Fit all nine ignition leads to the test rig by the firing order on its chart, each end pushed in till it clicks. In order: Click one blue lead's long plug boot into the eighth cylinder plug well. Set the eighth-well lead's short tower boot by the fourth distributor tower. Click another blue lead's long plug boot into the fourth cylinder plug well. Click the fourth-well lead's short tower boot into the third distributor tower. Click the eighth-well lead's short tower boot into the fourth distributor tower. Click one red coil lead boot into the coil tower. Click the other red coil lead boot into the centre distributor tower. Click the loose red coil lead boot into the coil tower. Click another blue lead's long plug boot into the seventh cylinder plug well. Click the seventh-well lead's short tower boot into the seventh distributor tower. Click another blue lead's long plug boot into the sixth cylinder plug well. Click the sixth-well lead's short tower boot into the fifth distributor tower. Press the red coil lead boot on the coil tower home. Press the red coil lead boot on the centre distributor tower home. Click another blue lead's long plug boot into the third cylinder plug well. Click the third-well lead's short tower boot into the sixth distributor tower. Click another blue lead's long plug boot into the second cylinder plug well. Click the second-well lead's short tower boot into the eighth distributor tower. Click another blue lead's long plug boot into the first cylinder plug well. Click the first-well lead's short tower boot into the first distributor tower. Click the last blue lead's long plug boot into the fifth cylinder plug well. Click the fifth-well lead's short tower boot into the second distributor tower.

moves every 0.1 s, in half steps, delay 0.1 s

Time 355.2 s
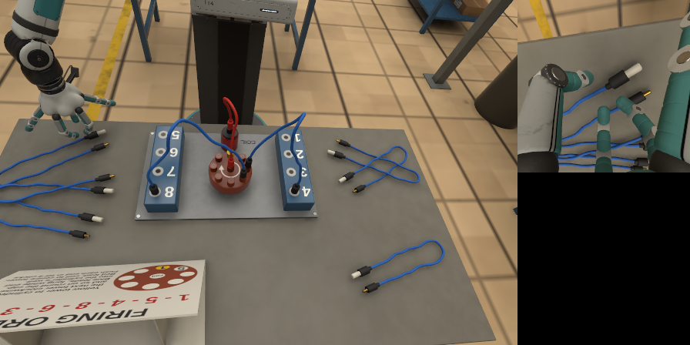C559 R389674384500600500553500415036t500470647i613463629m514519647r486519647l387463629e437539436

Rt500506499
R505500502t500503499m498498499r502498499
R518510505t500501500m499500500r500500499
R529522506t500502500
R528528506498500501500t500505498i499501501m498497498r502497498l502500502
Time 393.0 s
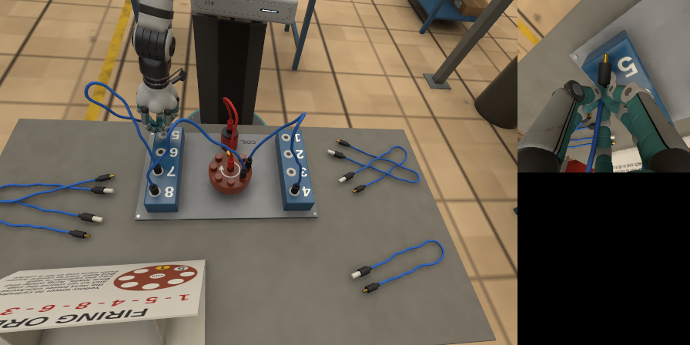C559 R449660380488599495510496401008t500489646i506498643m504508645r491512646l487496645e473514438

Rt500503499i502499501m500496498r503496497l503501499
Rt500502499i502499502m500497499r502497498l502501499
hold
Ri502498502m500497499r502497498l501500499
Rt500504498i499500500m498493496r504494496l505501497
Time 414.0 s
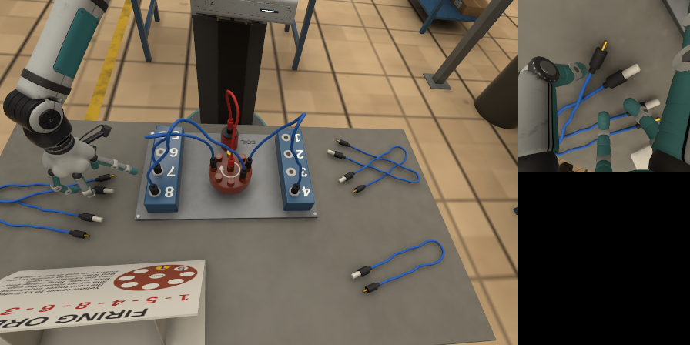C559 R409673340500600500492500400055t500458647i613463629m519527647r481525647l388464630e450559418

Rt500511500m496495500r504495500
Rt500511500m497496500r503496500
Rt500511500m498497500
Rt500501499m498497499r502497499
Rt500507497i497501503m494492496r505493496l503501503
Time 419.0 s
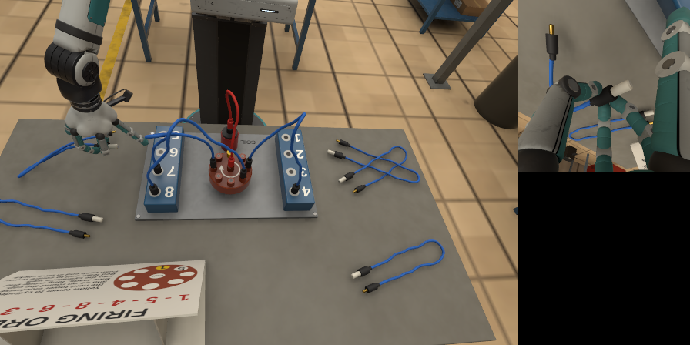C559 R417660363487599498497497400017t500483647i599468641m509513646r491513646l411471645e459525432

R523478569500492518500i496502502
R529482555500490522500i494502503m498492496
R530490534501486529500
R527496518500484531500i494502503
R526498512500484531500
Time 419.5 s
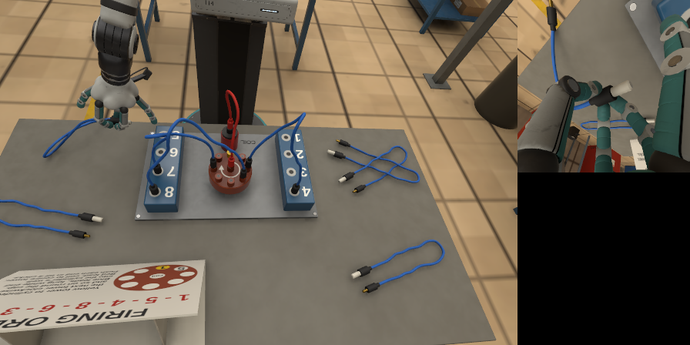C559 R423656378467594494508497400017t500483647i593470643m509513646r491513646l411471645e469515438

R526496512498486532500
R526500512497484535500
R525506510497482535500
R524520508498488523500
R523536506498496510500
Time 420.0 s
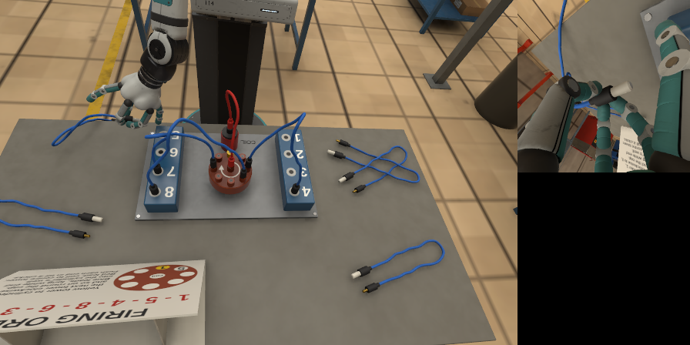C559 R430656380442580486524500403017t500483647i590471645m509513646r491513646l411471645e477516434

R518546505
R513548505
R507534505
Rt500513493m499491496r502489494
R501500502
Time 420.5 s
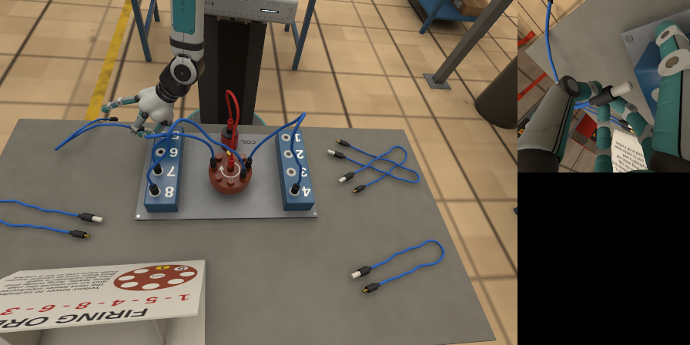C559 R434667381440579485524500403017t500483647i590471645m509513646r491513646l411471645e478523428

hold
hold
hold
R504506500
R511512499
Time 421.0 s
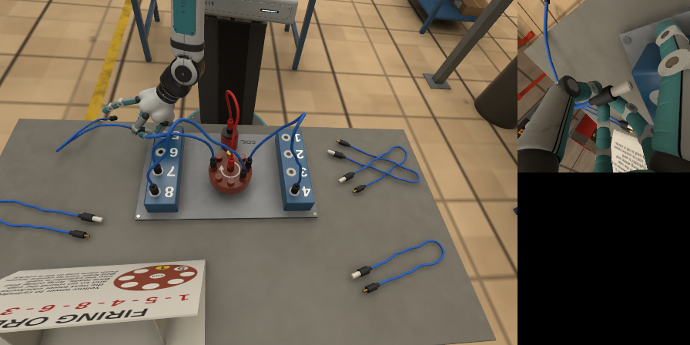C559 R434667381440579485524500403017t500483647i590471645m509513646r490513646l411471645e478523428

R512512501
R507508501
R506504504m501491497r503490495
R506498504
R509494505
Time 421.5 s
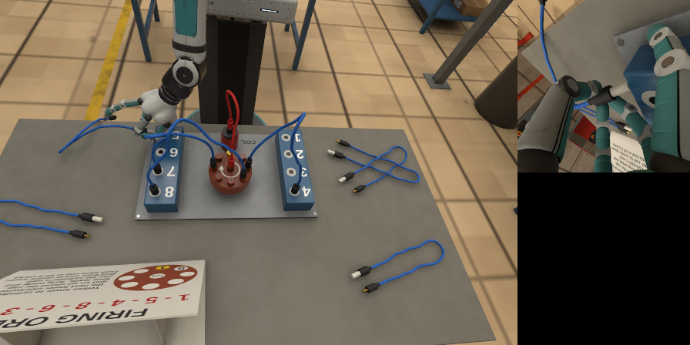C559 R436668381441579486524501403017t500482647i583469647m509513646r489512646l411471645e479523427

R509490505
R511490504498500501500
R513490505
R513490505
R513490505
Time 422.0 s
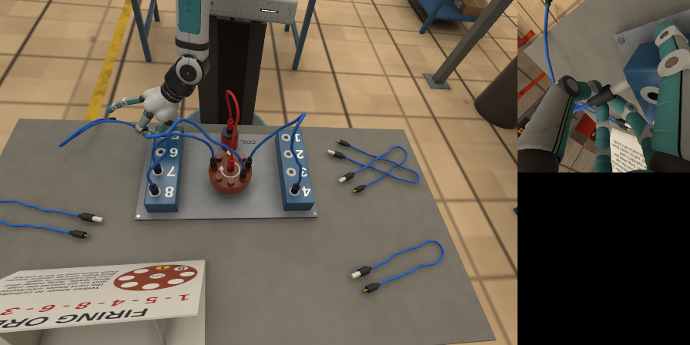C559 R437666381440578485525500403017t500482647i589471645m509513646r489512646l411471645e481522428

R511494504t499515492r504492495
hold
hold
hold
hold
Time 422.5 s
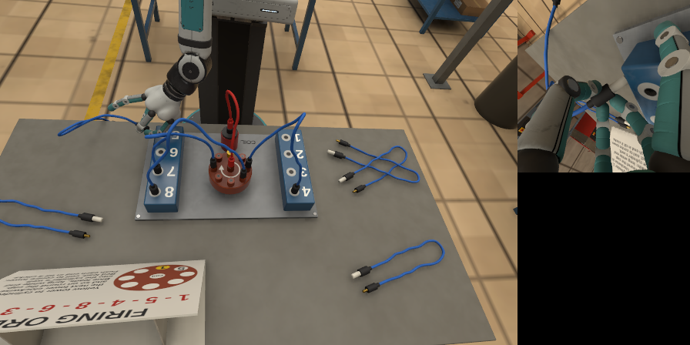C559 R438665381440578485525500403017t500482647i589471645m510512646r490512646l411471645e481521429

hold
hold
hold
Rt499515492r503492497
hold
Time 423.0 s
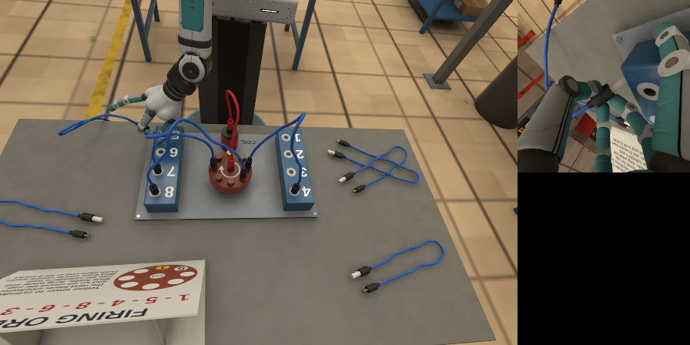C559 R438665381440578485525500403017t500482647i589471645m510512646r490512645l411471645e481521429

hold
hold
hold
hold
hold
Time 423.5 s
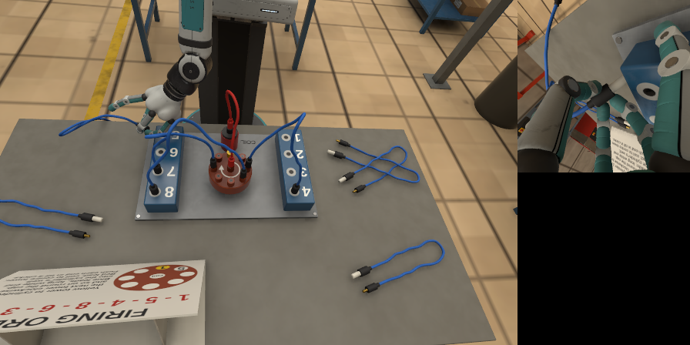C559 R438665381440578485525500403017t500482647i589471645m510512646r490513646l411471645e481521429

hold
hold
R504498503
R506496504
R509494505
R509494505502500495500
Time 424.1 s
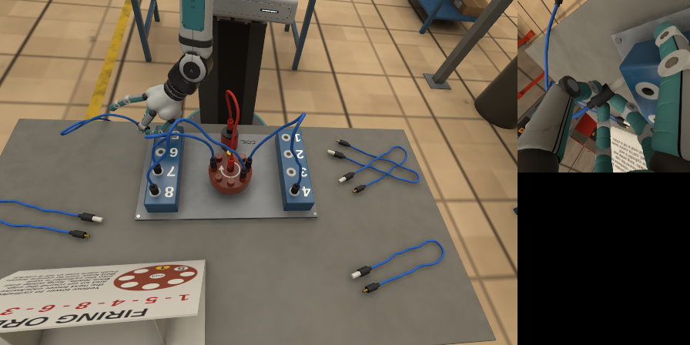C559 R439664381440578485525500403017t500483647i589471645m510512646r490513647l411471645e482521429

R507496505504500489500
R504498503502500490500
Rm493494495r507491494
hold
hold
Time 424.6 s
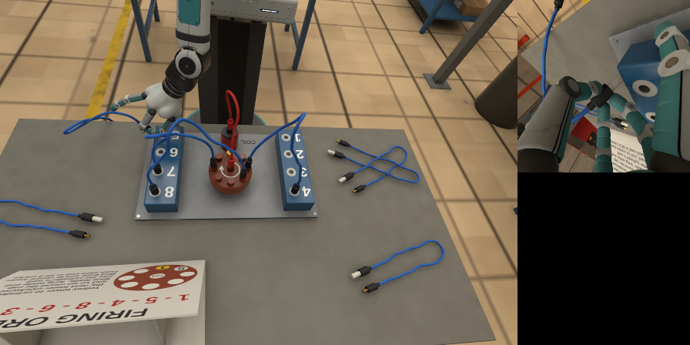C559 R440664382444582486525500403016t500483647i589471645m509511646r491513647l411471645e481519431

hold
hold
hold
hold
hold
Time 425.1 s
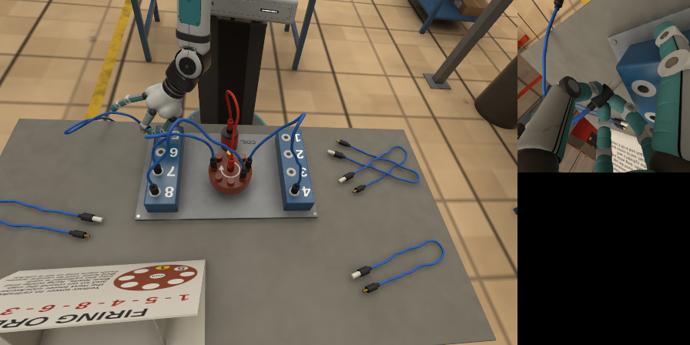C559 R440664382444582486525500403016t500484647i589471645m509512646r491514647l411471645e481519431

hold
hold
hold
hold
hold
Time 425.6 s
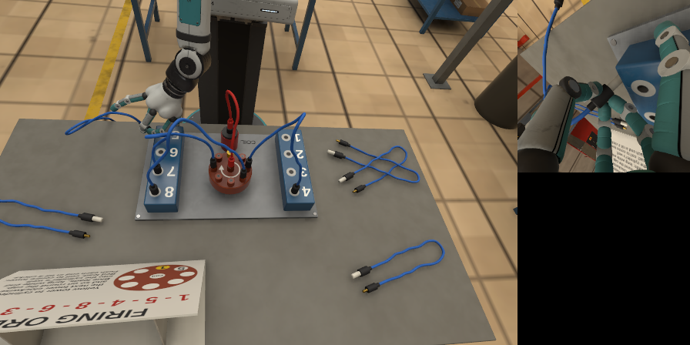C559 R440664382444582486525500403015t500484647i589471645m508512646r491514647l411471645e481519431

hold
hold
hold
hold
hold
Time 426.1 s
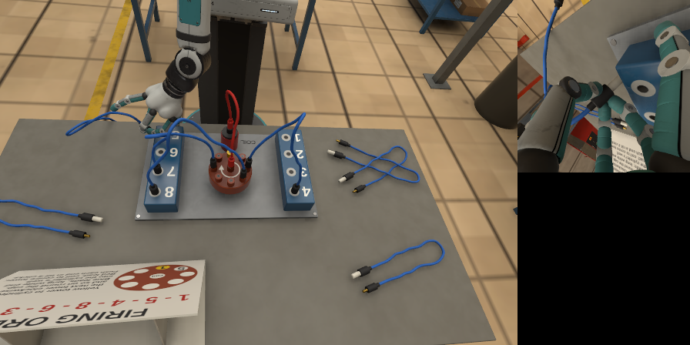C559 R440664382444582486525500403015t500484647i589471645m507512645r492514647l411471645e481519431

hold
hold
hold
R502496504501500497500
R503494505
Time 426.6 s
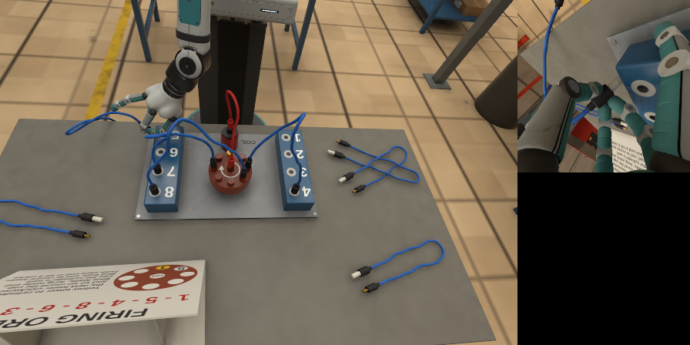C559 R440664382445582486525500403015t500484646i589471645m507513645r492514647l411471645e481519431

R503494505503500492500
R502494504503500488500
R501496502504500485500
R501496502504500485500
R503496501
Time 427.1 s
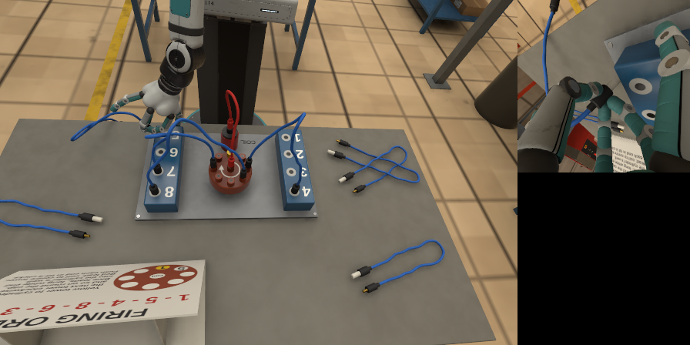C559 R441663382454588488525500403014t500484646i589471645m506511644r491514647l411471645e479517434

Rt500510495m498495498r505491495
Rt500509495m499497498r504492495
Rt500509496m499497499r504493496
Rt500510495m499496498r504492495
Rt500509496m499497499r504492496
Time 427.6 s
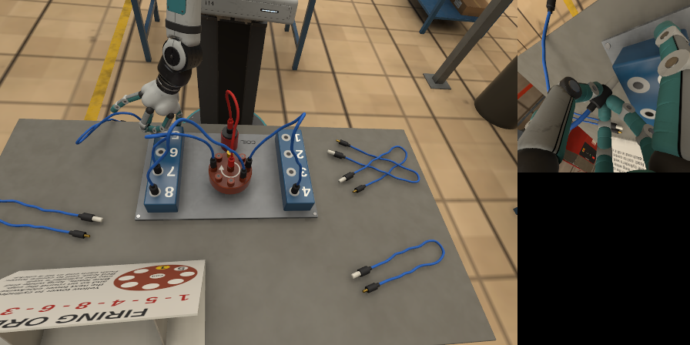C559 R441663382455588489525500403013t500485647i589471645m506510644r491514647l411471645e478516434

Rt500509495
hold
R499498503
Rt500510495m498496498r505491495
hold
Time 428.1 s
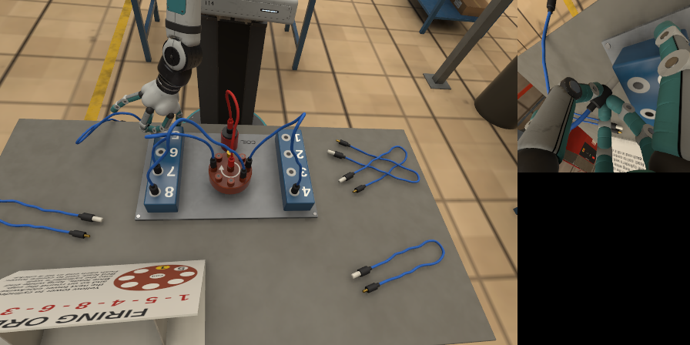C559 R441663382455588489525500403013t500485646i589471645m506510644r491514647l410471645e478516434

Rt500509495m499497498r504492495
R496492500
R488484499
R487468500
R493454499
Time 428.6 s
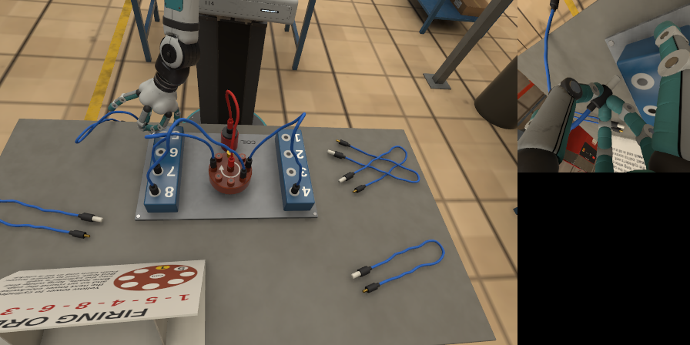C559 R440659382455589489525500403013t500485646i589471645m506510644r492515647l410471645e478514437

R505442491498504505500
R515436481498508514500
R536450456497512526500m498496498r504491495
R558478427494518534500t500510495m498495498r505490495
R560514426493518537500t500511494m497494497r505489494
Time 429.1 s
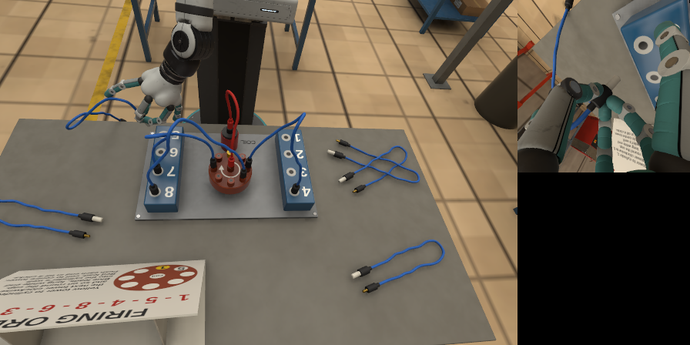C559 R447647372440579491515501401013t500486646i589471645m506510644r492514647l411470645e487514436

R544546449493516532500t500512494
R523556475494510521500t500512493r505489494
R507546492
R500528500
R498510501500500500500t500510495m498495498r504490495
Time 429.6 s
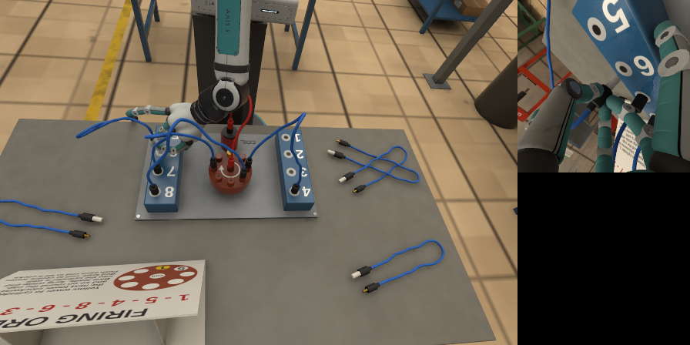C559 R453658364427568494507499400012t500486646i589471645m506510645r492514647l411470645e495528423

Rt500508496m499496498r504492496
hold
hold
hold
R497500504
R495500504
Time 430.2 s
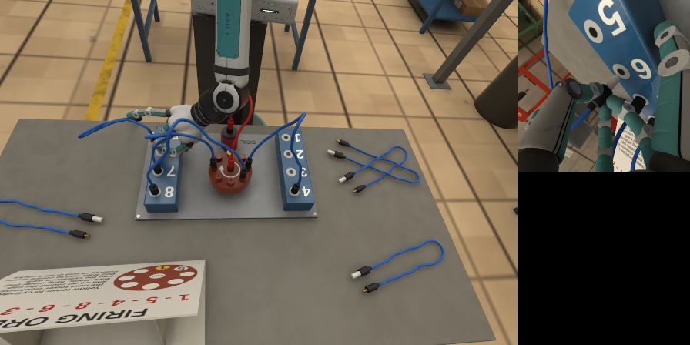C559 R453658364427568494507499400012t500486647i589471645m506510645r492514647l411470645e495529422

hold
hold
R498498501
R500500500500504504500
R503502501500508509500
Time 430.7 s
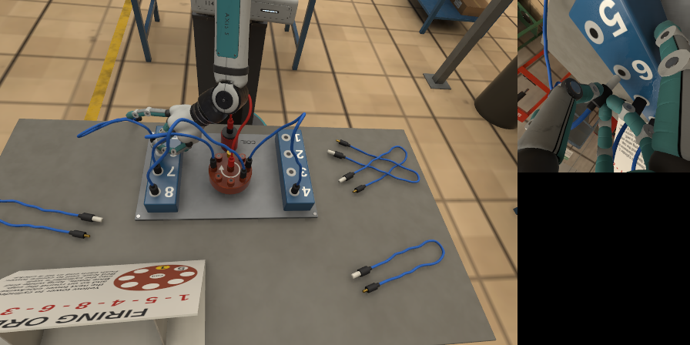C559 R453658364427568495507499400012t500486647i590471645m506510645r492514647l411470645e495530421

R504502500501510511500
R505502502501510511500
R505502502500510509500
R504502500500510509500
hold
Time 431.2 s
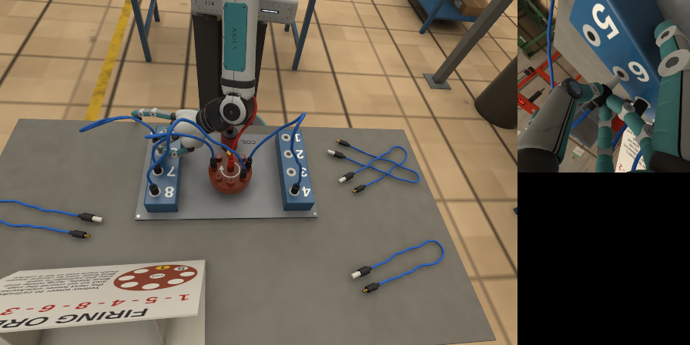C559 R454659364421561502497500400012t500486647i590471645m506510645r492514647l411470645e498536418

R499500503499502503500
hold
hold
hold
hold
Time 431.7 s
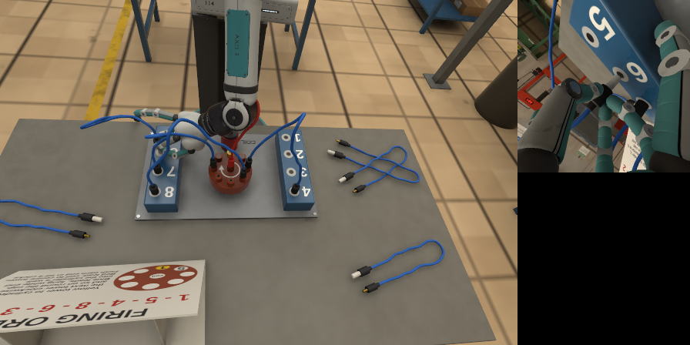C559 R454660364419559504495500400012t500486647i590471645m506510645r492514647l411470645e499537417

hold
hold
R499500503
R499502503
R499504503
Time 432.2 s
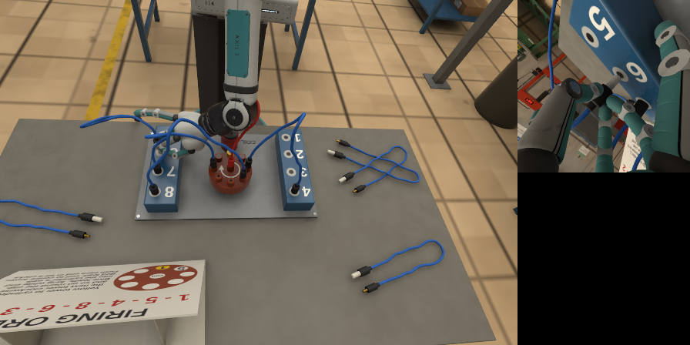C559 R454660364419559504495500400012t500486647i590471645m506510645r492514647l411470645e499537417

R499506503
R499506503
R498508501
R498508501
R499508503
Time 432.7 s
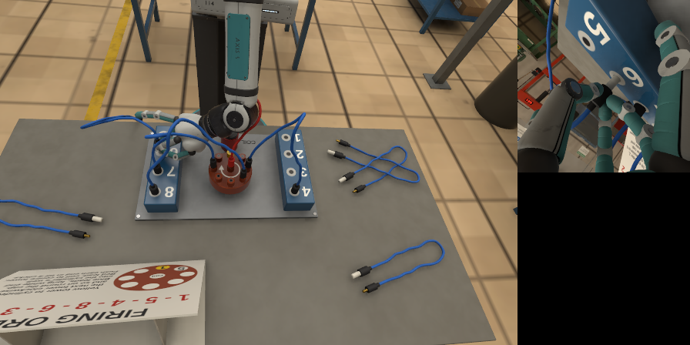C559 R454662364419559504495500400012t500486647i590471645m506510645r492514647l411470645e499539416

hold
hold
Ri499500500
hold
R496500502
R496504502t500510495m498496498r504491495
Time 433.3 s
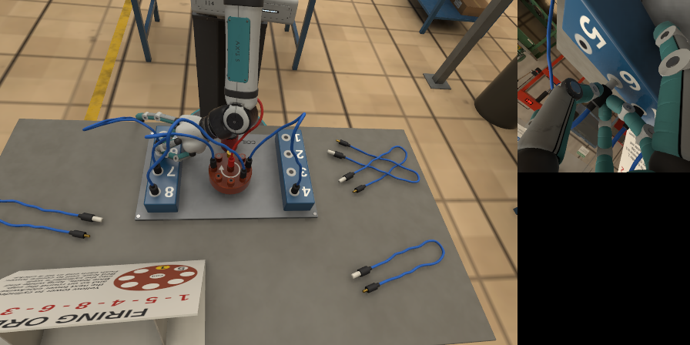C559 R455663364419559504495500400012t500486647i589471645m506510644r492514647l411470645e499539416

R498508501t500511494m497495497r505490494
R498508501t500512493m497494497r506489494
R496510502
R495510503500500500500
R495508504
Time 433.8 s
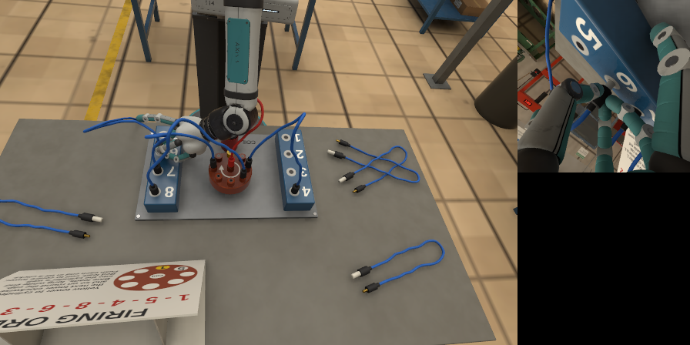C559 R455664364420560504495500400011t500486646i585470646m505509644r492514647l411470645e499540416

hold
hold
R495504503498500496500t500518488i506500498m494490492r509484489l498500500
R493502504499500489500t500525482m490484487r513478483
R495500503498500487500t500525482i506500498r514478483l500501500
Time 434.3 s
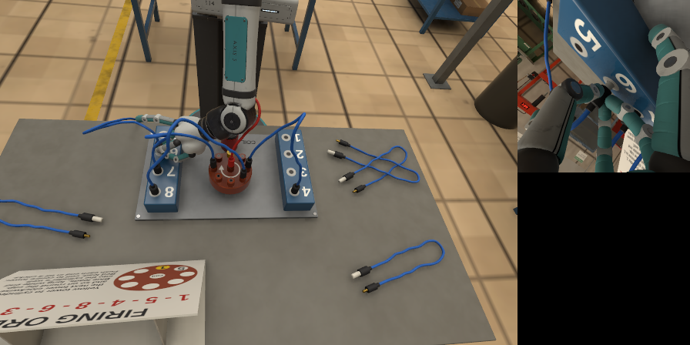C559 R455664364423564504495500400006t500490644i586471646m504507643r493513646l409470644e497538416

R496498502498500487500t500518488m493489492r511482487l501500500
R496504500498500492500t500514491i504499498m495493495r509485491l499500499
R496510502t500511494i505499498m497496497r506489493l496499498
R495516503t500507497i507498497m500499500r503492496l494498497
R495520503t500502499i509498495m502503502r501495498l493497496
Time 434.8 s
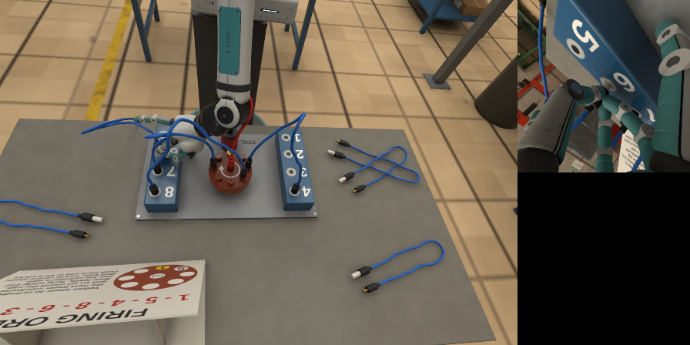C559 R455665364428569503495500400004t500490645i590470645m504504642r493513646l406470643e496536417

R493524504i513497493l492497495
R493526504t500502499i516497491l492498495
R492526506i518497490l493498495
Rr502496498
R490522507t500504498m499500500
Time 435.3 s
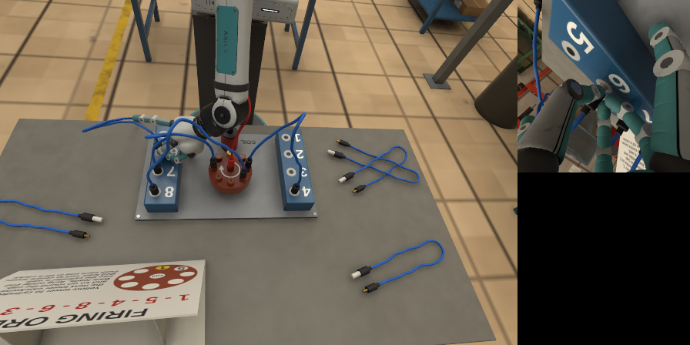C559 R456666364430572504495500400007t500489645i585469647m506507644r493511646l396466636e495536417

Rt500505497r503495497l499500500
Rt500506497i519497490m498499499r503494497l500500501
Rt500507497m498498499l502501501
Rt500508496i518498490r504493496l499500499
Ri517498491m497498498r505492495l500500499
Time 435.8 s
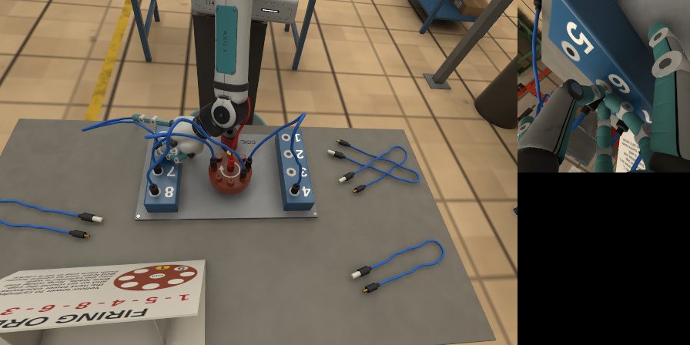C559 R456666364430572504494500400005t500489645i585469647m505506643r493511646l396466636e495536417

Rt500509495m497498498l502501502
Rt500510494i516498492m497497498r506491494l504501503
hold
Rt500511493i515499492m497498498r506489493
Rt500512493i514499493m497498498r507489493l502501501
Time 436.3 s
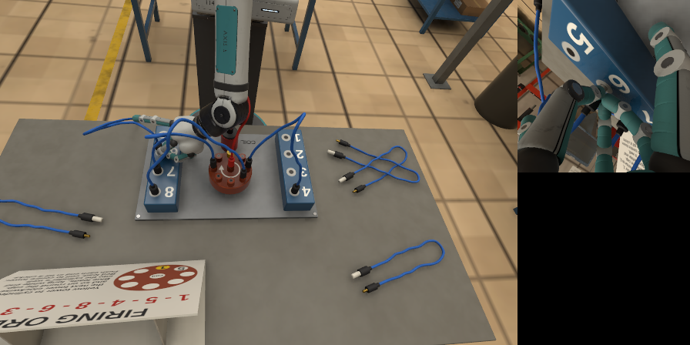C559 R456666364430572504494500400003t500490645i585469647m504503641r494511646l398467638e495536417

R493514504499498507500t500511493i509500496m498499498r506490493l501500500
R496500502499498503500t500503497i518497491m502505502r501495497l496499497
R500490500500500500500t500493501m507512505r496502500l490497493
Rt500489502i518497490m508514506r493505501l489496491
R496494502498500501500t500489502i515497490
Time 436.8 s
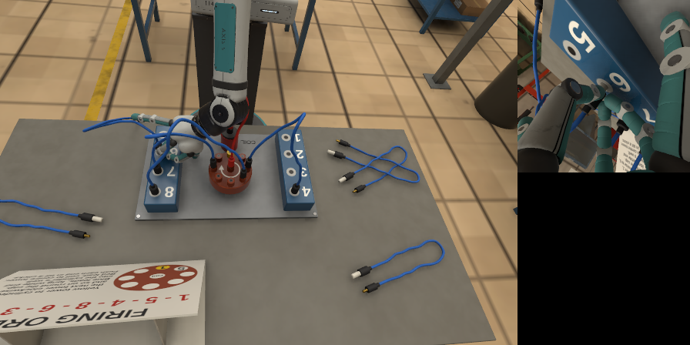C559 R456665363431573505494501400014t500484645i601467638m509511645r491513646l390464632e495535418

R491494504498500496500t500494501i507498495m504506502l497499497
R487494504499502494500i509497492l496499496
R487496504498504492500i505498495m501501500l496499496
R488496503497502490500t500501500
R487496502497502490500l497499498
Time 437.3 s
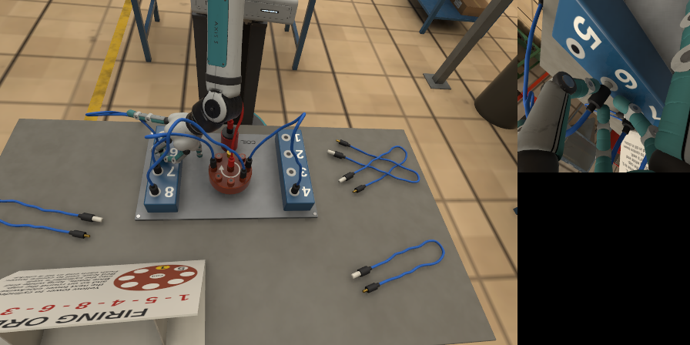C559 R453664364436577505493500400026t500478646i612463629m512517647r487517647l390464632e492532420

R487496502499502494500
hold
R499498503499500498500
hold
hold
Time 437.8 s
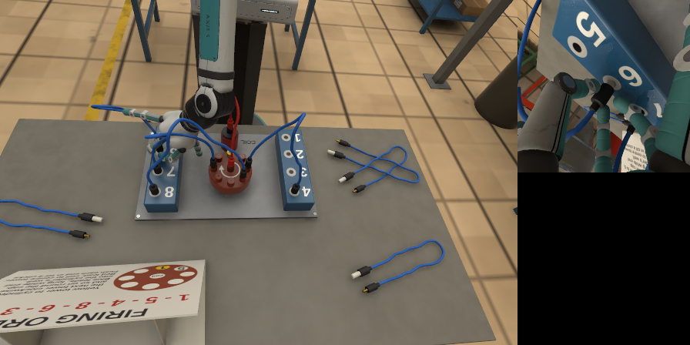C559 R452664364439579505492500400026t500479646i613463629m512517647r487517647l388463629e490531420

hold
R498500501
R499502503
hold
hold
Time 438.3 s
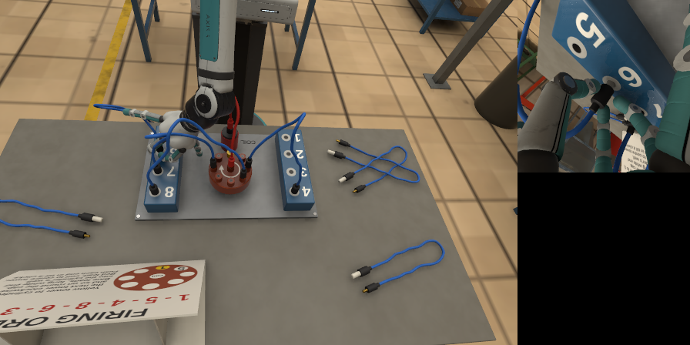C559 R452664364439579505492500400026t500479646i613463629m512517647r487517647l388463629e490531420

hold
hold
hold
hold
hold
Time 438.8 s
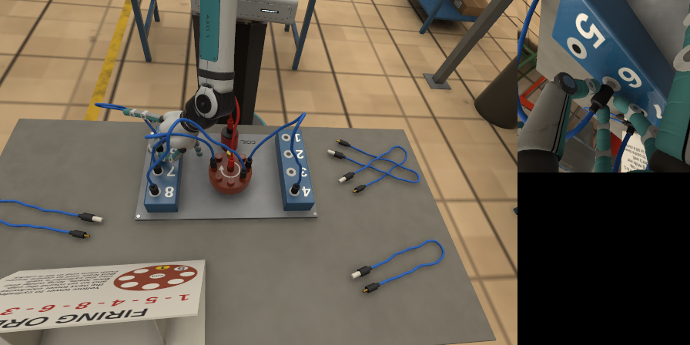C559 R452664364439579505492500400026t500479646i613463629m512517647r487517647l388463629e490531420

hold
hold
hold
hold
hold
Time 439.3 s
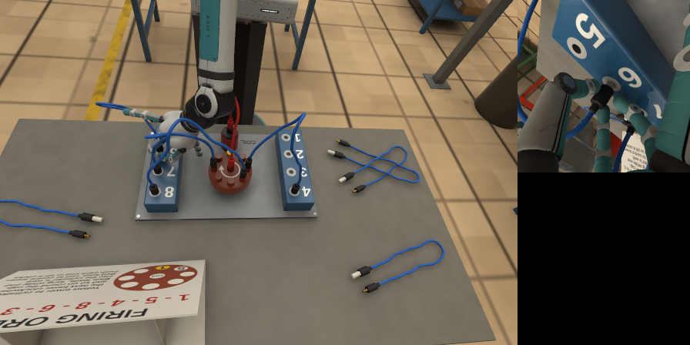C559 R452664364439579505492500400026t500479646i613463629m512517647r487517647l388463629e490531420

hold
hold
hold
hold
Rt500502500m498498500r502498500
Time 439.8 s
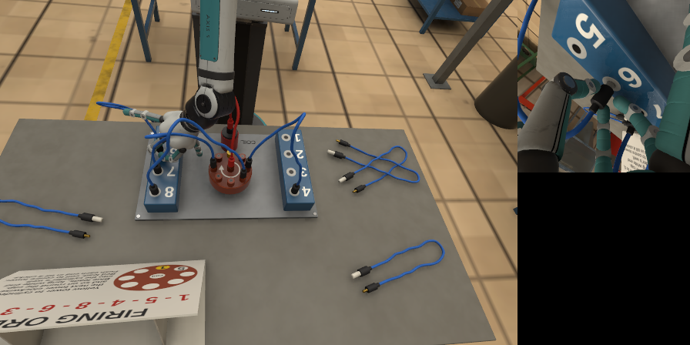C559 R452664364439579505492500400026t500479646i613463629m512517647r487517647l388463629e490531420

Rt500505500m497496500r503496500
Rm497496500r503496500
Rt500499500m497495500r503496500
R498498501m497495500r504496500
Rt500504499m499498499r502498499
